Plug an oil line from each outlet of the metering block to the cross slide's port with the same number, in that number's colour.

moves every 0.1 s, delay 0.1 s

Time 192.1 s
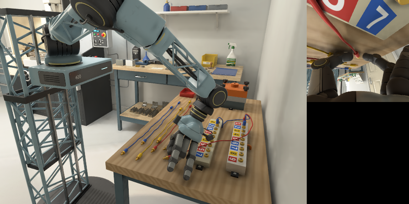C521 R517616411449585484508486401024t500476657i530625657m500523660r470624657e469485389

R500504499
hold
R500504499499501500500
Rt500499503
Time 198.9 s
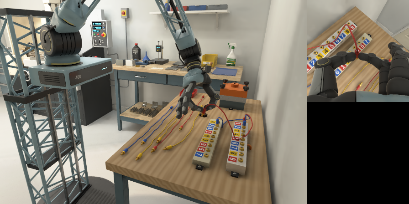C521 R551579438513577437403496475005t500483658i530595676m500511661r470595677e479441429

R517502514487513497500
R518502513487514498500
R519503514487514498500e536533531
R520507516487513499500e535537532
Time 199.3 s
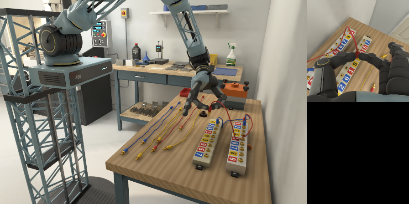C521 R560580444500561421400498499005t500483658i530595676m500511661r470595677e499455446

R520511515487512500500e534541534
R517514514488511500500
R513517511490509500500
R509521507493506500500
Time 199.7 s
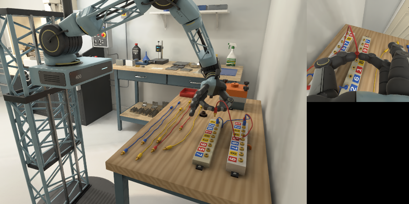C521 R566584449486549414401498515005t500483658i530595676m500511661r470595677e509468457

R506524504t500514491i500498501m500477485r500498501
R503522502t500511493i500495502m500482489r500495502
R501517501t500508495m500487493
R500511501i500499500r500499500
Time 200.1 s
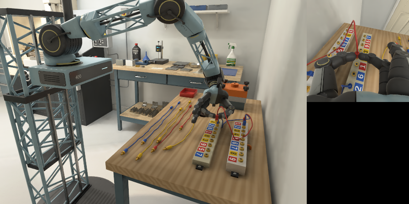C521 R568595451483545412402499519005t500483658i530591678m500511661r470591678e515482463

R501505500i500502499r500502499
hold
hold
hold
R499504502501500499500i500502499r500502499
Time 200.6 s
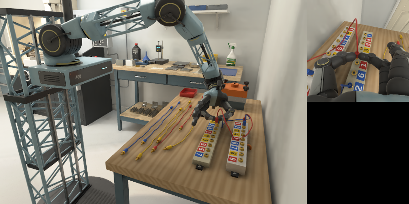C521 R569596451483545412402499518005t500483658i530593677m500511661r470592677e516483463

R499509503502500499500
R500510502502500500500
R500509501
R500505501501500500500
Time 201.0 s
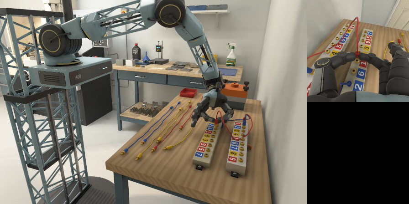C521 R569599452483547413402499518005t500483658i530594676m500511661r470594676e516485463

hold
hold
hold
R499502500
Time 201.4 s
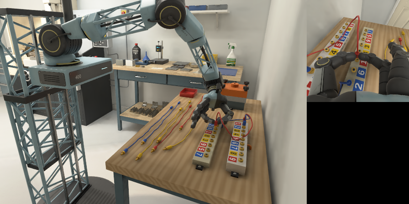C521 R569600452484547413402499518005t500483658i530594676m500511661r470594676e516485463

R498504500
R499505499
R499505498
R499505499
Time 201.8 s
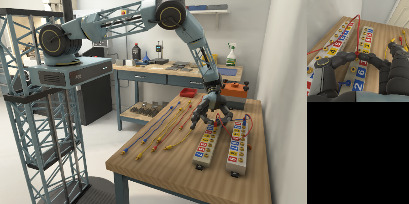C521 R568602452483547413402499518005t500483658i530594676m500511661r470594676e516486463

R500504500
hold
R500502500501500501500
hold
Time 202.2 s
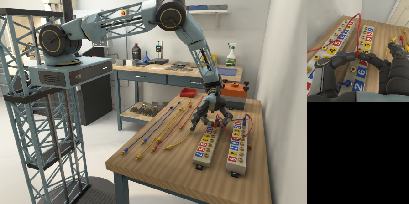C521 R568603452483547413402499518005t500483658i530594676m500511661r470594676e517487463

R499500500500500500500
hold
R500500500
hold
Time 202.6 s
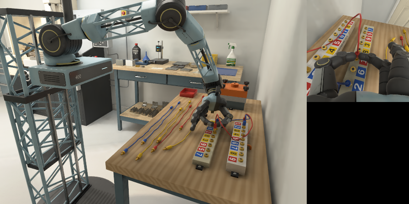C521 R568604452483547414402499518005t500483657i530594676m500511661r470594676e517487463

hold
hold
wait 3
R500504500
R500507500
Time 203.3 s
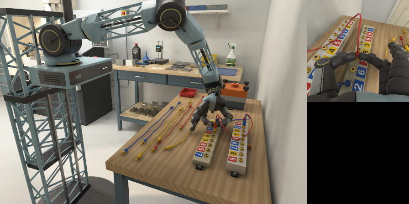C521 R568604452483547414402499518005t500483657i530594676m500511661r470594676e517488463

Rt500509494m500486491
Rt500511493m500483489
Rt500510494i500499500m500484490r500499500
Rt500508495m500486492
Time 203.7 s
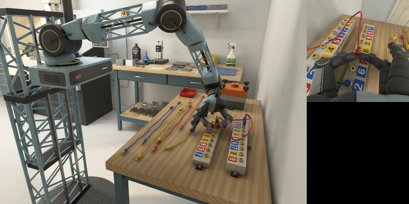C521 R568605452483547414402499518005t500483657i530594676m500511661r470594676e517489463

Rt500506496m500490494
Rt500502499i500501500m500496498r500501500
Rt500499500m500501500
hold
Rt500498500
Rt500497500i500505497m500503500r500505497
Rt500495500i500516491m500507499r500516491
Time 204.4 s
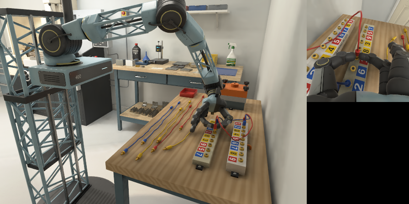C521 R568605452483548414402499518008t500481657i530595676m500512661r470595676e517489463

Rt500494500i500517491m500508499r500520489
Rt500496500i500516490r500520488
Rt500499501i500514490r500513491
Ri500513490r500510492
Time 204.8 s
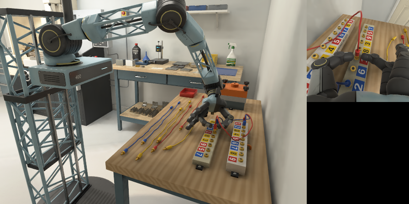C521 R568605452483548414402499518020t500477657i530613666m500519660r470616664e517489463

Ri500509493r500507494
Rt500501500i500505496
hold
R500498499
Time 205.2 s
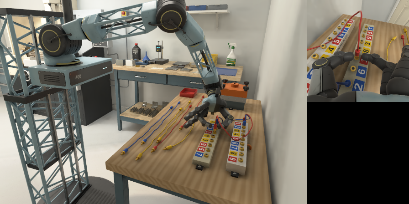C521 R568605452483548414402499518020t500477658i530624658m500520661r470624658e517489463

R499491498
R499483496
R499483495
R499488495
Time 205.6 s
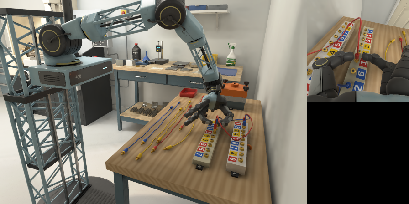C521 R568601451483548414402499518019t500478658i530624657m500520661r470624657e516485462

R499494497
hold
hold
hold
R500500499t500503500m500496500
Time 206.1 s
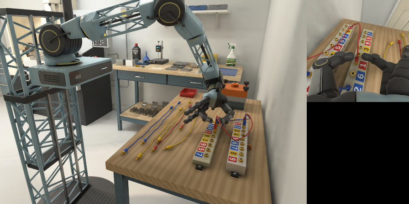C521 R568598450483548414402499518019t500478658i530624657m500520661r470624657e515482461

Rt500505500m500494500
hold
Rt500504500m500494500
Rt500504500m500494500
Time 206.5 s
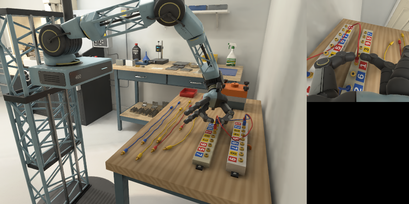C521 R568598450483548414402499518009t500482658i530624657m500514661r470624657e515483461

Rm500494500
Rt500504500m500494500
Rt500504500m500495500
R500502500t500505499m500494499
